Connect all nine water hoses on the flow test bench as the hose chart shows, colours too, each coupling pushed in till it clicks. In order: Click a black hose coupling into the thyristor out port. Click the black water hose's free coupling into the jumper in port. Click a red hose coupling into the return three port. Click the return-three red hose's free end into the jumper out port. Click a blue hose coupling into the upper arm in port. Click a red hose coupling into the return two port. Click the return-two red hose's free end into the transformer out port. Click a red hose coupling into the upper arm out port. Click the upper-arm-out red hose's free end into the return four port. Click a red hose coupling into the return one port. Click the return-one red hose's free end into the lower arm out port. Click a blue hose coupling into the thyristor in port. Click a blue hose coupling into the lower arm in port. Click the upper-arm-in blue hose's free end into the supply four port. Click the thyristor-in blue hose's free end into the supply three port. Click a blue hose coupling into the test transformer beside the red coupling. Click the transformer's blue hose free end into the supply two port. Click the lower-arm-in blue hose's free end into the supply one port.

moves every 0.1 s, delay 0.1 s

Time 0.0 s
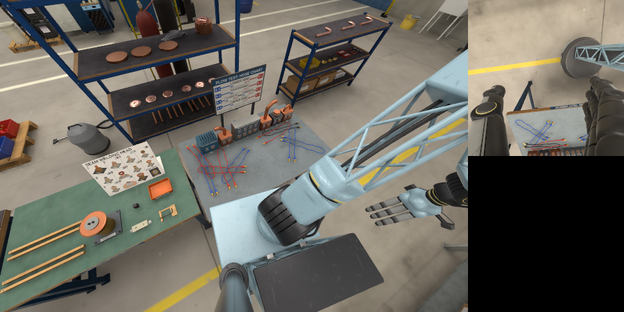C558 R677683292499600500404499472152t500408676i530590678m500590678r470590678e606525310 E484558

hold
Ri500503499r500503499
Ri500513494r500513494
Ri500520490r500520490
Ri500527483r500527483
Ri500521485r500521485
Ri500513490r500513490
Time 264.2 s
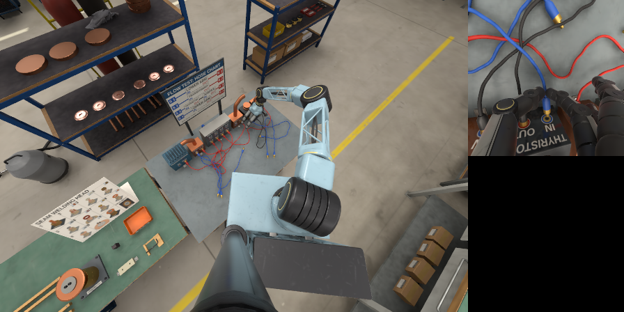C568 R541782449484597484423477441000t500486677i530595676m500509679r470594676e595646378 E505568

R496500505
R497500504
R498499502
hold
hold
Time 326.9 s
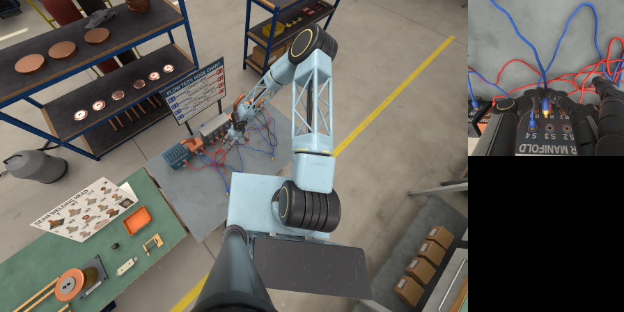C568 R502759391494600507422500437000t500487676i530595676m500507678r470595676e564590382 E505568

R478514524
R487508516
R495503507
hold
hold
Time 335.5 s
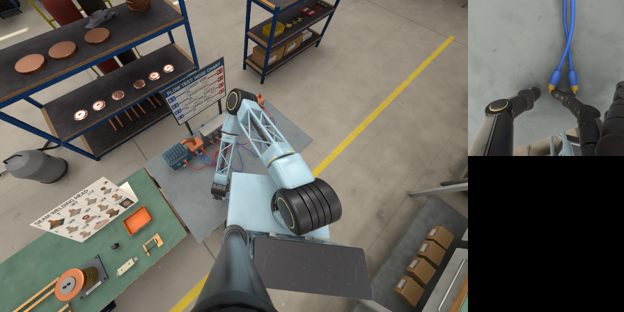C568 R479790292500600500598500520020t500478676i530625656m500521678r470625657e508646376 E505568

R481500504t500498500
R484499503
R492494503500503500500
R501489503500507500500
R505488503500512501500t500501500
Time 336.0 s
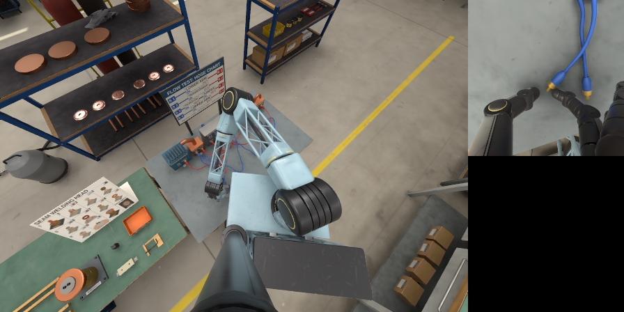C568 R473788294501600500599499517021t500476676i530625656m500521678r470625657e505644375 E505568

R505491503500516501500t500501500
R504493503500518500500
R504494504500518500500
R504494504500517500500
R504495503500514500500
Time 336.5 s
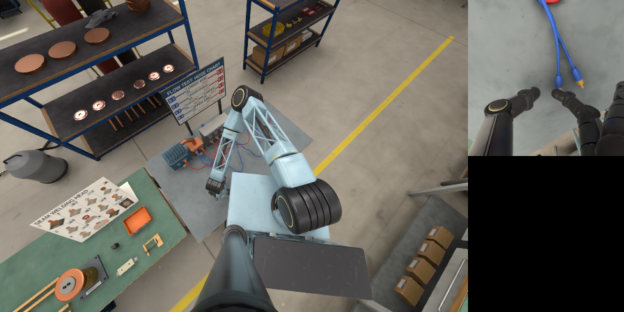C568 R475784296500600500599500488020t500477676i530625656m500521678r470625657e516646379 E505568

R503497502500508500500
hold
R500500500
hold
R501500501501499500500t500501500m500499500
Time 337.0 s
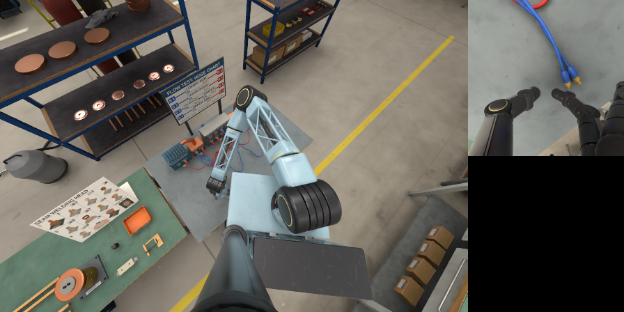C568 R476783296500600500598500478020t500477676i530625656m500521678r470625657e521647380 E505568

R504500507500494500500i500499501m500498500
R507500514500487500500t500508498i500496504m500488496r500496504
R509500520500483500500t500502500i500499500m500498500r500500501
R510499521500481500500t500506498i500499501m500492497r500498502
R511500522500480500500t500499501i500502498m500504502r500501499
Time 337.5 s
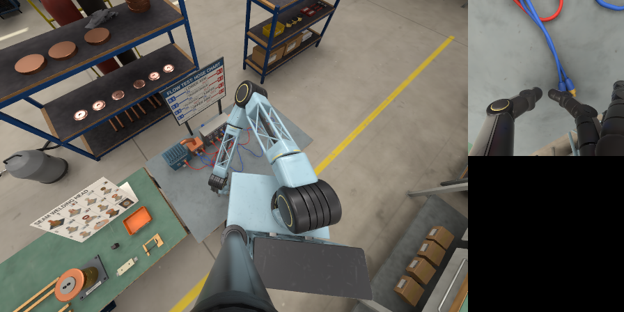C568 R479783302500600500600500496010t500481675i530623659m500515676r470624658e520641381 E505568

R512500522500481500500
R513502525500486499500
R513506526500492499500i500503497r500502498
R509513518
R504517508
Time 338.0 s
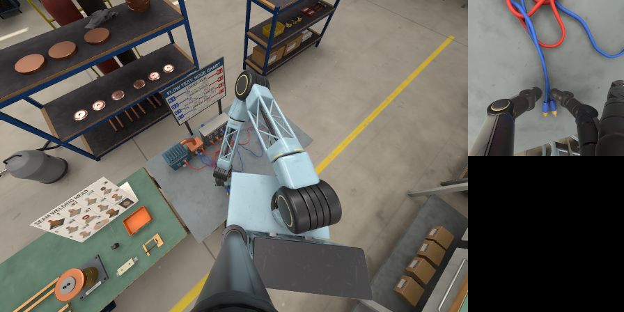C568 R485785315500600500598500521014t500480676i530621660m500517678r470623659e520629382 E505568

R501512501500500500500r500503497
hold
R500500500i500504496
hold
Rt500501500i500503497m500499500r500502498
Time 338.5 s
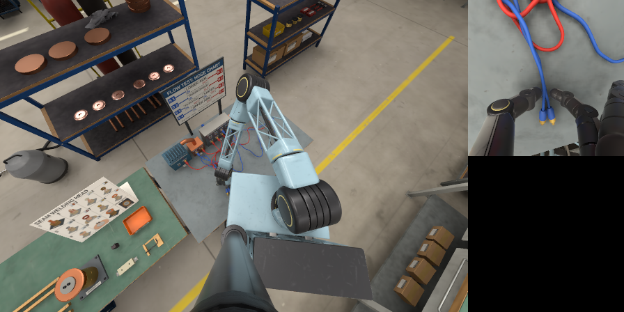C568 R485789315500600500598500522014t500480676i530622659m500517678r470622659e520632382 E505568

R499499500t500505500m500496500
R499498499
R499499499t500505500m500495500
R500501500t500505500m500495500
Rt500505500m500495500
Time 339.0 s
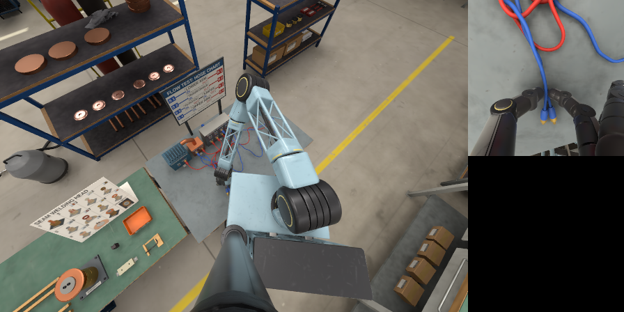C568 R485789315500600500598500521004t500485676i530621660m500513678r470621660e520632382 E505568

Rt500505500m500495500
Rt500504499m500494499
Rt500507497i500503497m500491496
Rt500515493i500499500m500479490r500499500
R499499499t500523489i500496503m500468483r500496503
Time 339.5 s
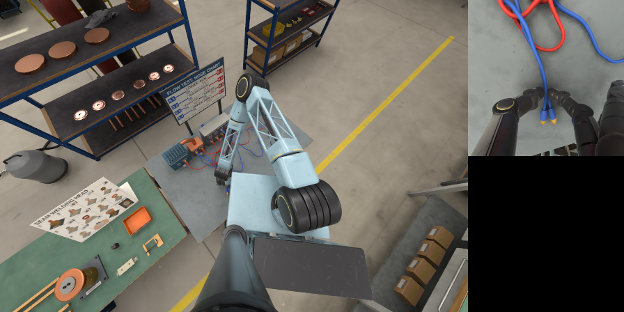C568 R485789315500600500598500521003t500486677i530620661m500512679r470621660e520632382 E505568

R495495495500502500500t500524488i500494505m500466481r500493505
R491492489500505500500i500495504r500495504
R488492484500506500500i500496502r500497502
R487495480500506500500i500497502r500499501
R487497477500506500500i500497502
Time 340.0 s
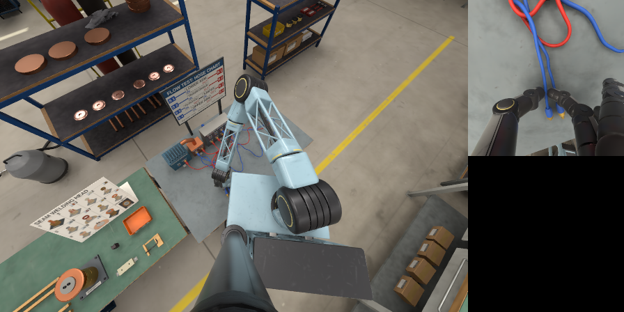C568 R480786310500600500599500514002t500486677i530609669m500512679r470609669e517634381 E505568

R487499477500507500500i500494504r500497502
R488499478500506500500i500496503r500498501
R490499482500505501500
R494500488500503500500r500498501
Ri500502499r500496502
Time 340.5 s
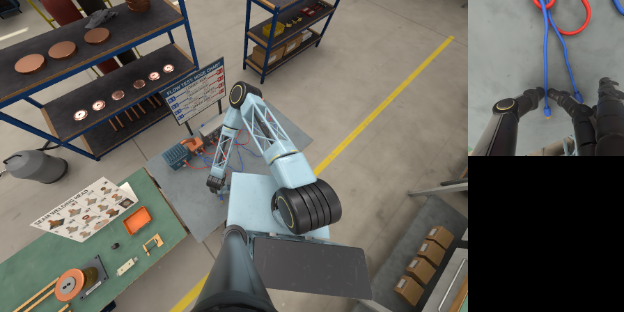C568 R475786300500600500600500505002t500486677i530606672m500512679r470607671e514640379 E505568

hold
Rr500496502
Rr500496502
Rr500496502
Rr500496502
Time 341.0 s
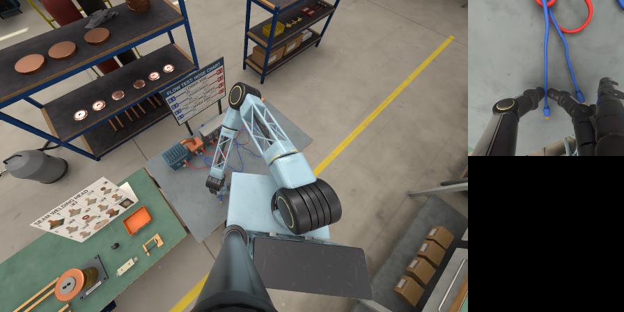C568 R475786300500600500600500504002t500486677i530606671m500512679r470600674e513641379 E505568

R500499499r500497501
R499499497500501501500r500497501
R498500495r500497501
R497500495500501500500
R497500494500501500500
R497500494499502500500
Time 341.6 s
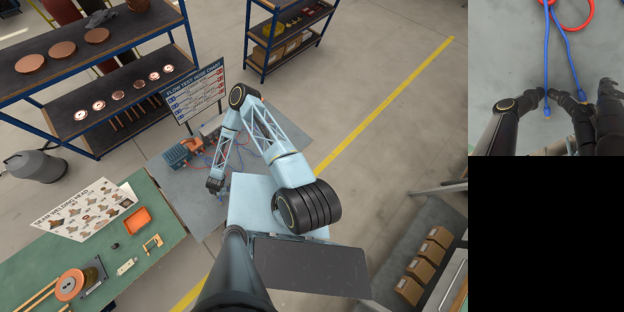C568 R474786299500600501600500503002t500486677i530606671m500512679r470596676e512642378 E505568

R497500494
R497500495500501500500
R497500494500501500500
R497500493500502500500
R497499494
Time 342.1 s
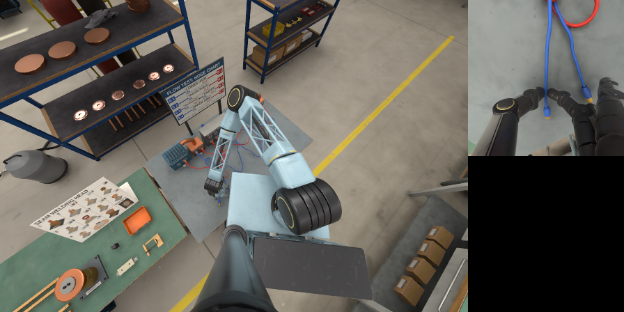C568 R472786296500600500600500500002t500486677i530606671m500512679r470595676e511644377 E505568

R497500494500501500500
R496500494500501500500e501506500
R497500494e500508498
R497500494500501500500e498506498
R497500494500502500500e496505497
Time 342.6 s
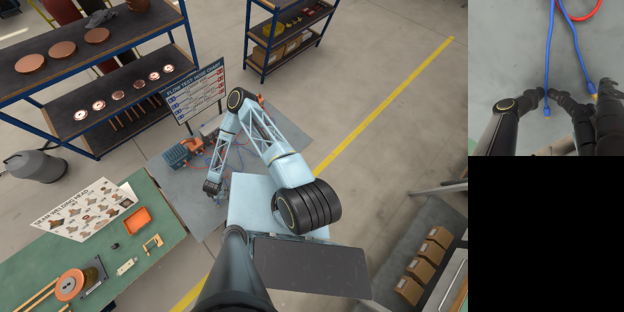C568 R470786293500600500600500498002t500486677i530606672m500512679r470595676e510647376 E505568

R496500494e497504498
R497500494e496503498
R497500494500501501500
R497500494
R496499494499502500500
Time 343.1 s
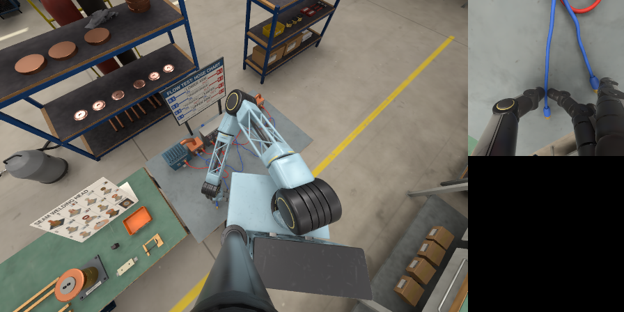C568 R469786291500600500600500496002t500486677i530606672m500512679r470595676e508649376 E505568

R496499494
R496500494500501500500
R497500493500501500500
R497500493500502500500
R497500494
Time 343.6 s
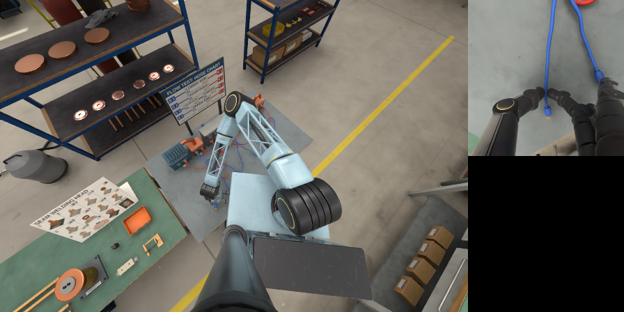C568 R467786288500600500600500493002t500486677i530606672m500512679r470595676e507650375 E505568

R497500494500501501500
R497500494500501501500
R497499494500501500500
R496500494500501500500
R496500493499501500500
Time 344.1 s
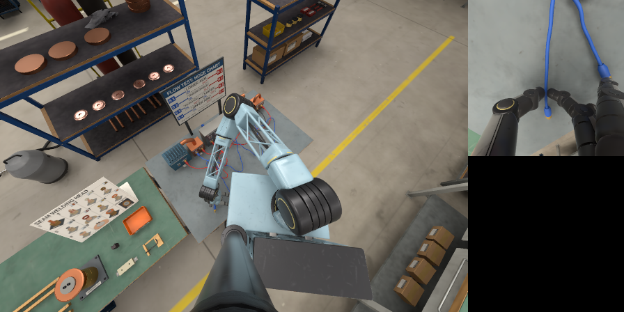C568 R465786286500600500600500491002t500486677i530606672m500512679r470595676e505653373 E505568

R497500493499502500500
R497499494
R497500494500501500500
R497500494500501500500
R497500494500502500500
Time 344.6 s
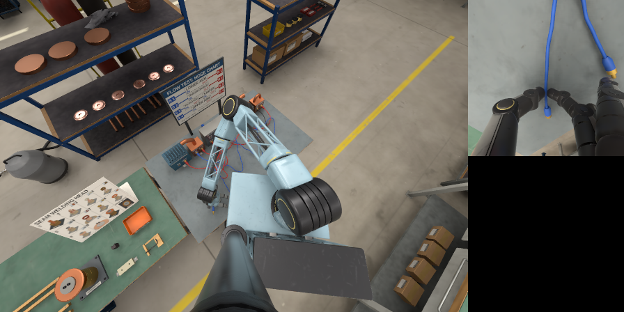C568 R464786283500600499599500488002t500486677i530606672m500512679r470595676e504654372 E505568

R497499495
hold
hold
hold
R500500499
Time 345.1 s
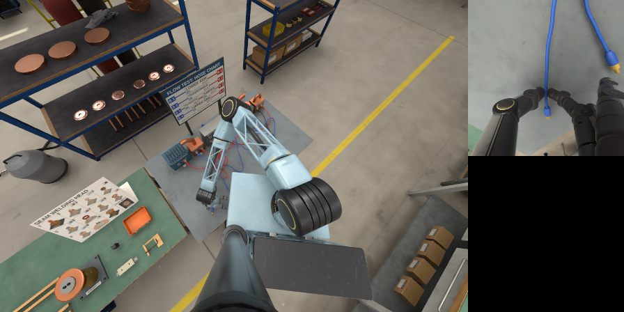C568 R463786282500600500599500486002t500486677i530606672m500512679r470595676e503655371 E505568

R498500498
R496500497500501500500
R494500496500502500500
R494500496
R494500496500502501500
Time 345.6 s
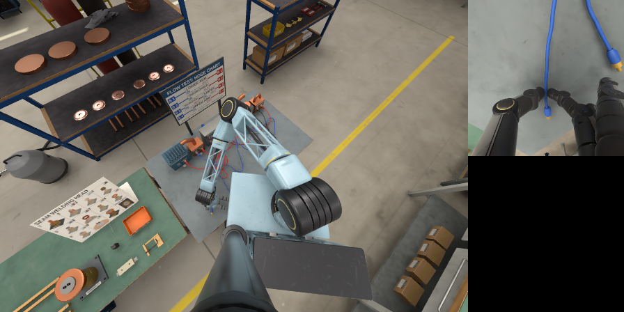C568 R461786281500600500599500485002t500486677i530606672m500512679r470595676e502656371 E505568

R494500497
R495501497500502500500
R495501497
R494500496500502500500
R494500496
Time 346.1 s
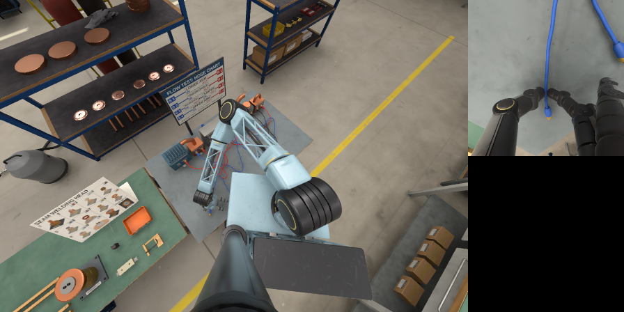C568 R459786279500600500598500482002t500486677i530606672m500512679r470595676e500658370 E505568

R494500496500502500500
R495500497500502500500
R494500497
R494500497500501500500
R494500496500502500500
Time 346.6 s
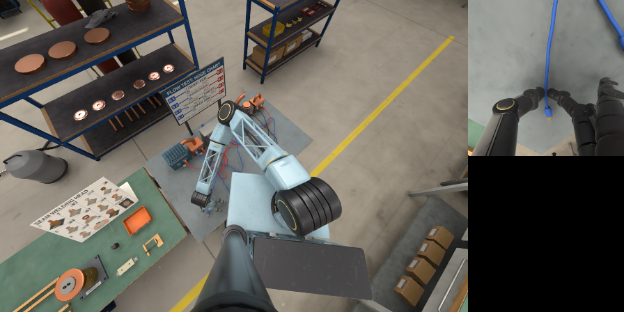C568 R455786278500600500598500479002t500486677i530606672m500512679r470595676e498659368 E505568

R495500496
R495500496500502501500
R494500497
R494501496499502500500
R494501496
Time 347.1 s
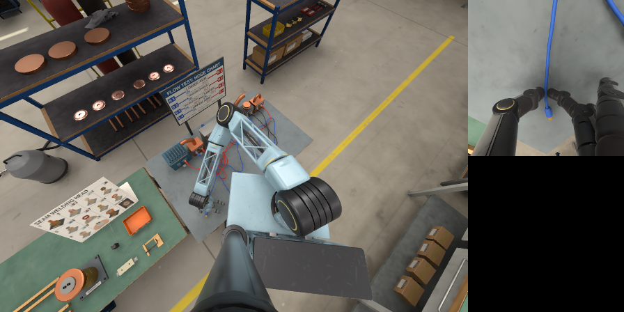C568 R453787277499600500597501476002t500486677i530606672m500512679r470595676e497660367 E505568

R494500496500502500500
R494500497
R495500496500502500500
R495500497
R494500497500502500500
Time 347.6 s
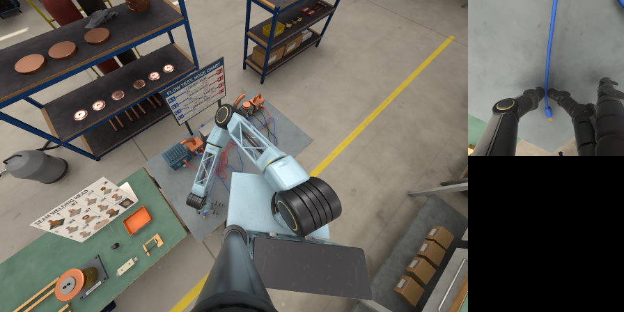C568 R450787275500600500596500473002t500486677i530606672m500512679r470595676e496662366 E505568

R494500497
R494500496500502501500
R494500497500502501500
R494500497500502500500
R494500497
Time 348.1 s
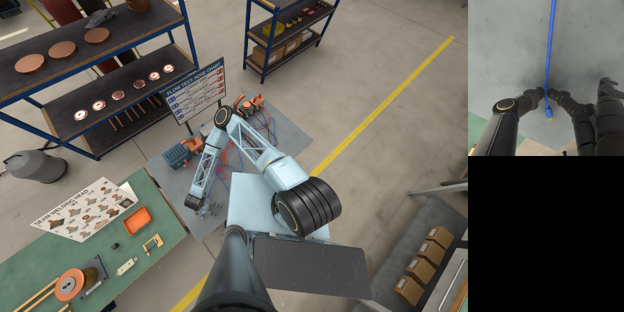C568 R447787274500600500595500469002t500486677i530606672m500512679r470595676e494663364 E505568

R494501496500501500500
R494501496500502500500
R495500496
R494500496500502501500
R494500496500502501500
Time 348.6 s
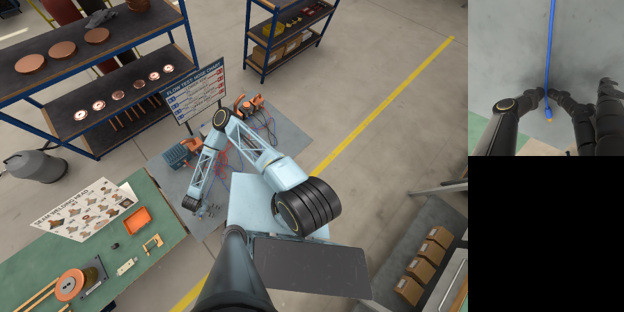C568 R445787273500600500594500467002t500486677i530606672m500512679r470595676e492664363 E505568

R494500496500502500500
R494500497
R495500497500501500500
R497500498
hold
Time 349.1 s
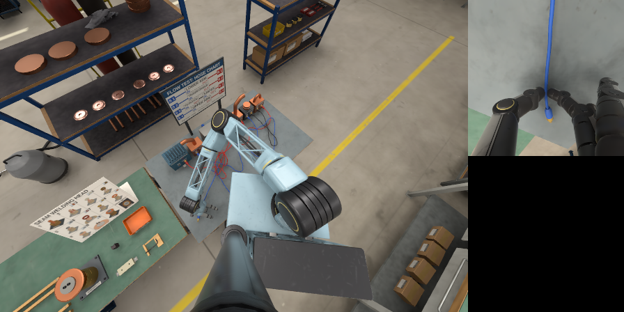C568 R442788271500600500593500464002t500486677i530606672m500512679r470595676e491665362 E505568

hold
R501502503499499500500
R502505506499498500500
R502506508500497501500
R502505507500497501500
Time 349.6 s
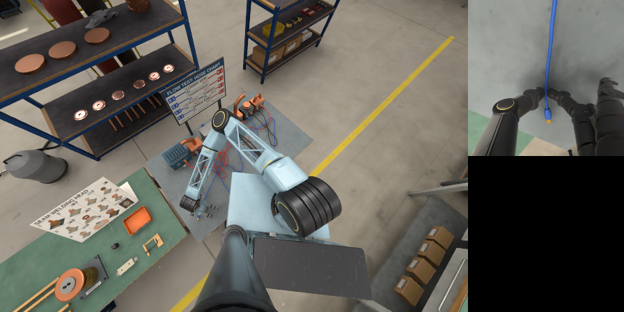C568 R442789273500600499594500466002t500486677i530606672m500512679r470595676e492665362 E505568

R501502505500498500500
hold
hold
hold
Rt500521490i500503498m500470484r500502499
Rt500510495i500505496m500483492r500514493
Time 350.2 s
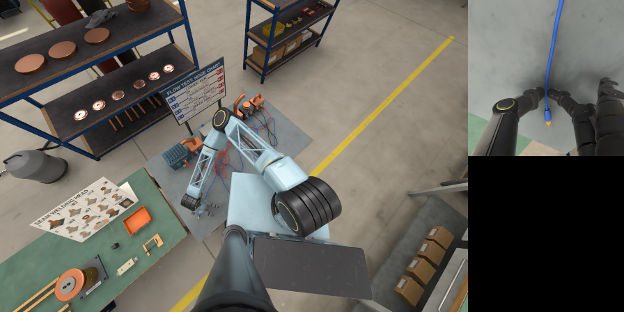C568 R442790274500600499595500468002t500486677i530606672m500512679r470595676e492664363 E505568

Rt500498498i500512491m500500498r500523486
Rt500494499m500506499r500521486
Rt500493500m500507500r500515489
Rt500494500i500507494m500506500r500509492
Rt500497500i500505496m500503500
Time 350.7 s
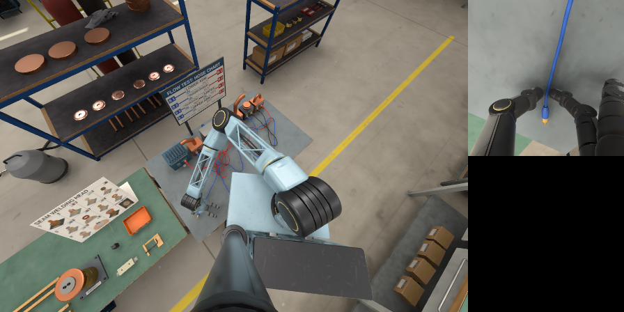C568 R442790274500600499595500468011t500482676i530614666m500517678r470620661e492664363 E505568

Ri500504497m500500501
Rt500501500i500505496m500499500r500503497
Ri500505496r500503497
Ri500505496r500503497
Ri500505496
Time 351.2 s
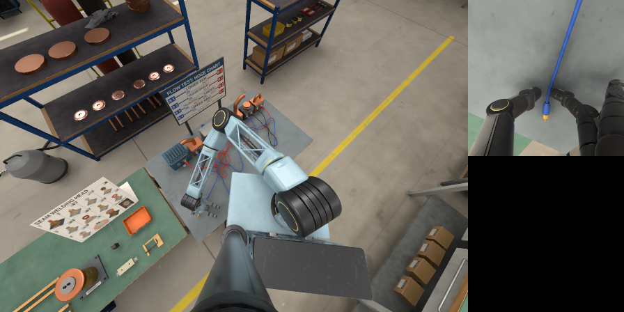C568 R442790274500600499595500468016t500480676i530618663m500519678r470619662e492664363 E505568

Ri500505496r500506495
hold
Ri500502498r500505496
Ri500502498r500503497
Ri500503497
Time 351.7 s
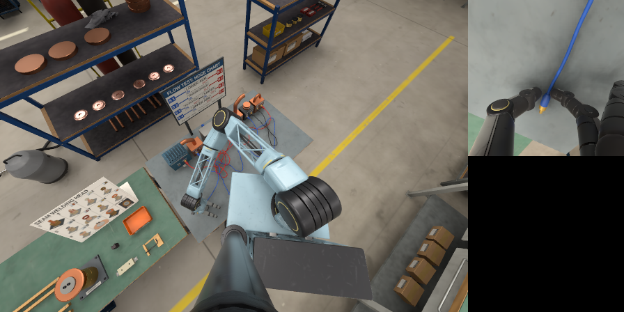C568 R442790274500600499595500468015t500480676i530623659m500518678r470623658e492664363 E505568

hold
Ri500502498
R502500500500505500500t500502499m500497499r500499501
R504500501501512500500t500501500m500500501r500500501e504503501
R505501501501516500500t500502499m500497499e498497500
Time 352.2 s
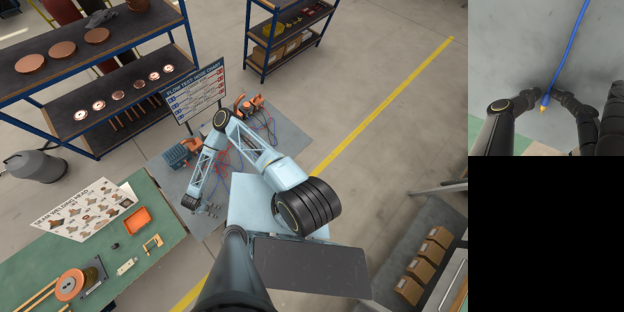C568 R443790274500600500592500461013t500481675i530621660m500517678r470625657e493665363 E505568

R505501501501516500500t500499500i500504496m500500501e499497501
R505502501500512500500
R505503501500508500500t500499501i500505496r500501499
R504503501i500503497
R502503501500501499500i500503497m500503500r500502498
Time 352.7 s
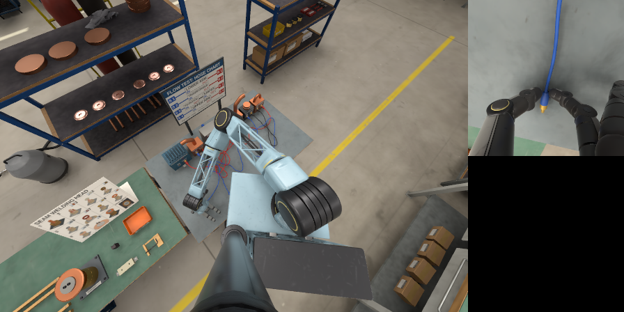C568 R444790275499600500583501444011t500481675i530623658m500515678r470623659e494666363 E505568

Rt500499501i500501499
Rm500503501
Rm500501500
Rt500498501
R506502504500503499500
R510500508500506499500
